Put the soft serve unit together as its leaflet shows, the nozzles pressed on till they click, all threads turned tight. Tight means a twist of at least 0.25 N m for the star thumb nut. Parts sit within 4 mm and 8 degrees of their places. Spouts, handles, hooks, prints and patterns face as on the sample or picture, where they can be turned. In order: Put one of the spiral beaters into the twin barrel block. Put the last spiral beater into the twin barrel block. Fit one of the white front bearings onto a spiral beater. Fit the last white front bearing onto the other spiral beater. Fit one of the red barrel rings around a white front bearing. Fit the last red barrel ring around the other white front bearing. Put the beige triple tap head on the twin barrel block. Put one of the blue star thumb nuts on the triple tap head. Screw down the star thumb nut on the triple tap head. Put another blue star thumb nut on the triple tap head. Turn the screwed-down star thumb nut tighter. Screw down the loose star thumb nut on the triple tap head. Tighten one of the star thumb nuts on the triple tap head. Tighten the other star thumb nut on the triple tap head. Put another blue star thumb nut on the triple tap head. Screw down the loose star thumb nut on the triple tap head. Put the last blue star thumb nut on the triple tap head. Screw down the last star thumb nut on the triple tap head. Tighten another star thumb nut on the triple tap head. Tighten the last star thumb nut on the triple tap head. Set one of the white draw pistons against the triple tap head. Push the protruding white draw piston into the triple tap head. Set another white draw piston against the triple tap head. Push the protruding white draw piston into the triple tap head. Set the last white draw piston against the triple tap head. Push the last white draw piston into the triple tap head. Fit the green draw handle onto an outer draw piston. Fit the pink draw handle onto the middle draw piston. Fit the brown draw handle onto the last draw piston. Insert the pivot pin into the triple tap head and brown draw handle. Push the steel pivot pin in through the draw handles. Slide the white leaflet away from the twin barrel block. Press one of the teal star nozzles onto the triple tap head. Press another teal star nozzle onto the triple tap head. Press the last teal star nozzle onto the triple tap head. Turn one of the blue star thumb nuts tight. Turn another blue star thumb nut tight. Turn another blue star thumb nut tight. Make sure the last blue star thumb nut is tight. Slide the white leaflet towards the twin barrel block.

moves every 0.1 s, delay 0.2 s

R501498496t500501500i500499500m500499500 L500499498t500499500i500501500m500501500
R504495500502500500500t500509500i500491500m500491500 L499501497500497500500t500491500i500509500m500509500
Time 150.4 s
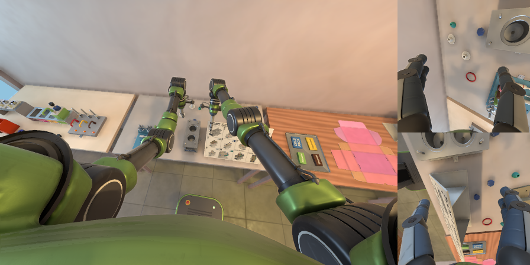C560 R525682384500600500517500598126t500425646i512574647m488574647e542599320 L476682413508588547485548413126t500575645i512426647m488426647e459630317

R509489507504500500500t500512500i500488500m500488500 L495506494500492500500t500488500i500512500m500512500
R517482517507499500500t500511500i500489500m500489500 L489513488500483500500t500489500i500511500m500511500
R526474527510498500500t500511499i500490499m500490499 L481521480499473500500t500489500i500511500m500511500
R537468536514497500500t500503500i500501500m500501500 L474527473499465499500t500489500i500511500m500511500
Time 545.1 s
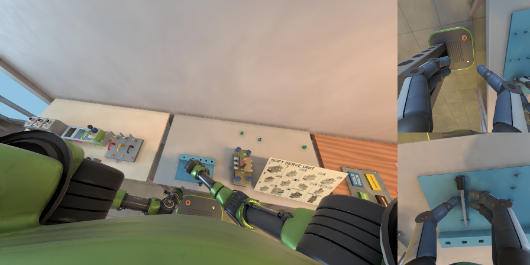C559 R508750304500600500401500517018t500482646i512517647m488518647e542652252 L469735269500600500542500591048t500534646i512468647m488468646e390634267

Rt500505500i500494500m500495500
Rt500505500i500494500m500495500
Rt500506500i500494500m500494500
Rt500501500i500499500m500494500
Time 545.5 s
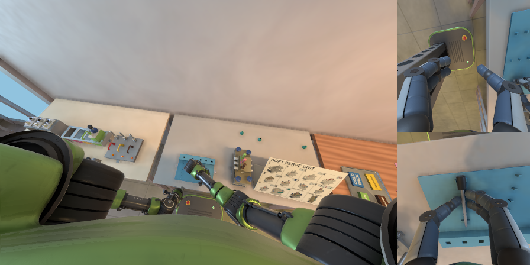C559 R508750304500600500401500517006t500488646i512510647m488512647e542652252 L469735269500600500542500591048t500534646i512468647m488468646e390634267

Rt500504498i500496498m500497498
Rt500510495i500492496m500493496
Rt500516492i500488494m500490494
Rt500517492i500487494m500488495
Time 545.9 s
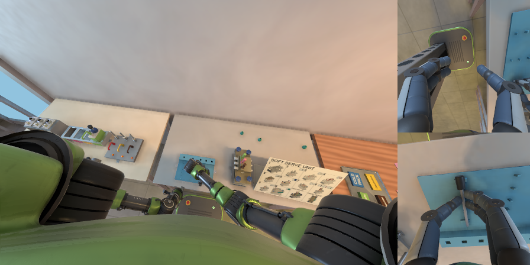C559 R508750304500600500401500517003t500489646i512508647m488509648e542652252 L469735269500600500542500591048t500534646i512468647m488468646e390634267

hold
Rm500489495
Rt500515493
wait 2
Rt500512495i500490496m500491496
R501502499t500509496i500492497m500493497
R501503499t500508497i500494498m500495498
Rt500506498i500495498m500496498
Rt500505498
Ri500496499m500496499
Rt500504499m500497499
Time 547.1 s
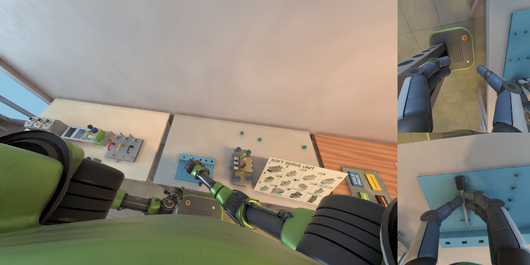C559 R508750304500600500401500517001t500490645i512507646m488509646e542652252 L469735269500600500542500591048t500534646i512468647m488468646e390634267

R501503499i500497499
hold
Rt500504499
R501502499t500507498i500495498m500495498
R501500499t500511496i500492497m500492497
R501497499t500512495i500491496m500491496
R501493499i500490496
R501490499
R501490499
R501492499
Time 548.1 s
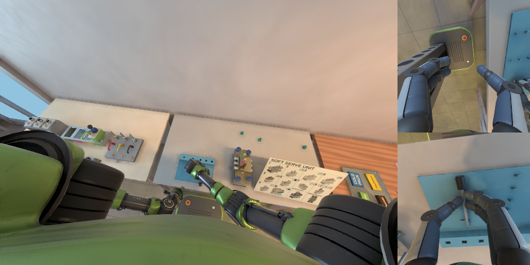C560 R508750304500600500401500517000t500491645i512508647m488509646e542652252 L469735269500600500542500591048t500534646i512468647m488468646e390634267

hold
hold
hold
hold
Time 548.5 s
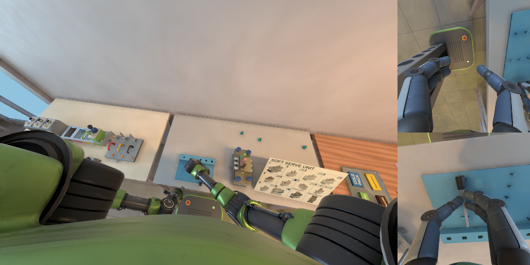C559 R508747304500600500401500517000t500491645i512508647m488509646e544653250 L469735269500600500542500591048t500534646i512468647m488468646e390634267

R503493498
R507487497501499501500
R520479492501498501500
R535474487502497502500
R551468482502496502500
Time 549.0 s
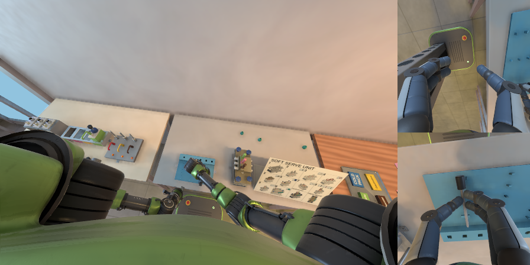C560 R509745304500600500401500517000t500491645i512508647m488509646e545653249 L469735269500600500542500591048t500534646i512468647m488468646e390634267

R560464479502496502500
R564459478502497502500
R563456478502498501500
R562453477502500501500
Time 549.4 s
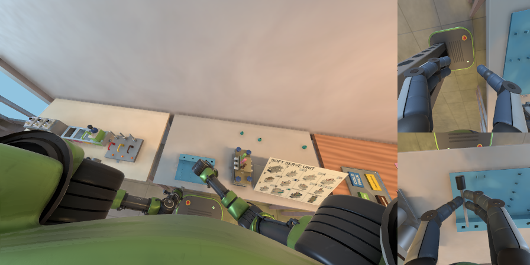C560 R522736299497600502401497513000t500491645i512508647m488509646e557655236 L469735269500600500542500591048t500534646i512468647m488468646e390634267

R562453477501501500500
R564458476500504499500
R565466476499506497500
R562481478498508496500
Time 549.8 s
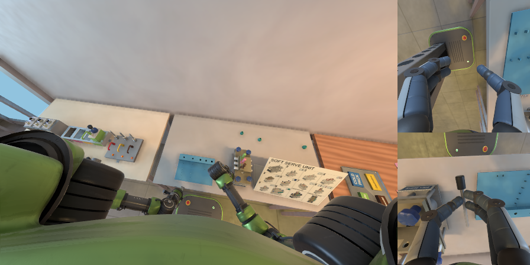C559 R542722293495600504401495512000t500491645i512508647m488509646e567653217 L469735269500600500542500591048t500534646i512468647m488468646e390634267

R555494483496508496500
R540503491496505497500
R525506500496503498500
R513506503
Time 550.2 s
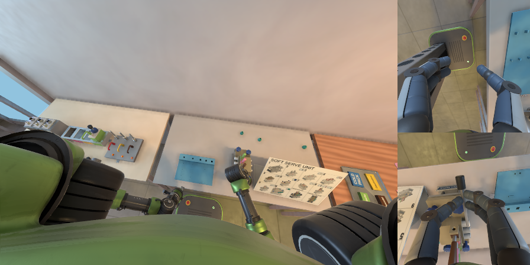C559 R561714286498600502402497519000t500491645i512508647m488509646e564649204 L469735269500600500542500591048t500534646i512468647m488468646e390634267

R506504504498501499500
hold
hold
hold
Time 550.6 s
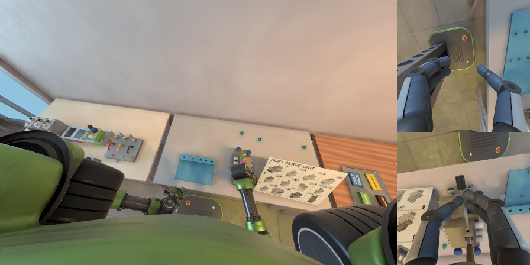C559 R568715285499600498402500522000t500491645i512508647m488509646e560650205 L469735269500600500542500591048t500534646i512468647m488468646e390634267

hold
hold
hold
hold
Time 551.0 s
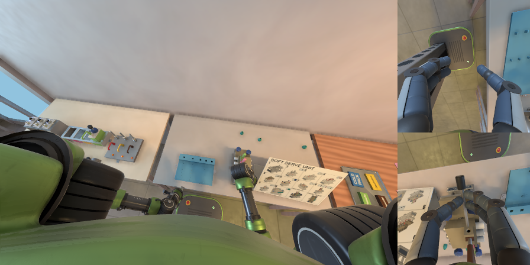C559 R568716286500600498403500522000t500491645i512508647m488509646e560650206 L469735269500600500542500591048t500534646i512468647m488468646e390634267

hold
hold
R500500500
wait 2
R501500503
R502499507500499500500
R502499510
R502499511
R503500512
